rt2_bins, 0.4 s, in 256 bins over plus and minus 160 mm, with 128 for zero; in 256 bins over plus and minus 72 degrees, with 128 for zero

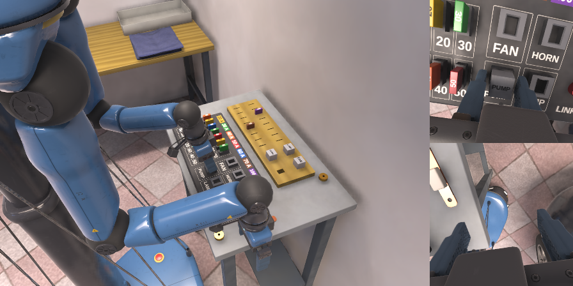R 363 -284 67, 0 0 -100, 0 -100 0, 94. L 358 35 66, 21 0 -98, 0 -100 0, 40. Base. Camera 188 -635 806, 20 70 -69, 94 -34 -7

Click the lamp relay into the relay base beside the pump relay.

0 128 128 128 128 128 128 0 165 126 148 128 128 128 146 128 128 128
